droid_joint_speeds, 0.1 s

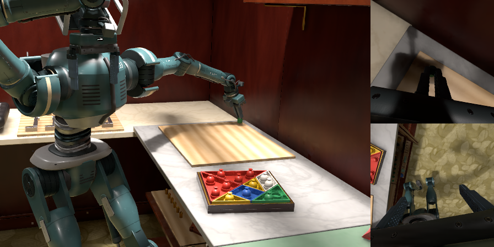R joints 153 46 -118 104 -46 100 -128, 355 -217 399, 0 0 -100, 0 -100 0, 110. L joints 86 109 -120 40 -64 45 3, 46 895 57, 11 42 -90, 97 -23 1, 11. Torso joints 366. Base. Camera 1242 -884 600, -63 73 -27, 75 66 3

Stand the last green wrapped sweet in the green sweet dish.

[0.00, 0.00, 0.00, 0.00, 0.00, 0.00, 0.00, 0.00, -0.55, 0.16, 0.74, 0.25, -0.20, 0.21, 0.16, 1.00, -0.001, 0.000, 0.000, 0.00]
